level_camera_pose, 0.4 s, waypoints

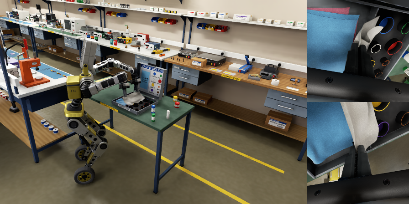R -231 915 1967, 15 91 -38, 73 -36 -57, 2. L -122 916 2107, 22 93 -30, 74 -36 -57, 3. Base. Camera 1019, 2 44 90, 100 -5 0
R442729742515591462573464443002 L470729777522593470574464443003 B500500500

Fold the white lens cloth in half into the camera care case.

R436733747515591462573464443004 L463734782522593469574464443005
